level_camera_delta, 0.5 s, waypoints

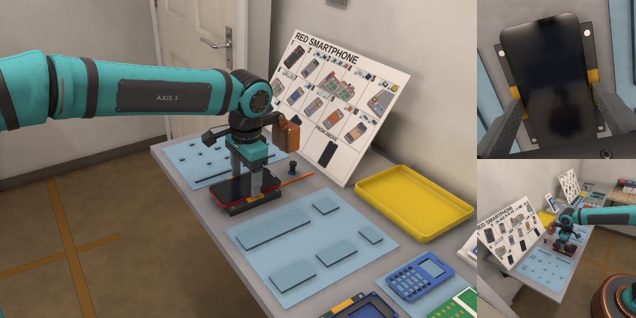R 15 555 713, 0 100 0, -51 0 86, 79. Camera 594, 0 57 82, 100 0 0

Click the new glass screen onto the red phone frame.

R500497500500500500461
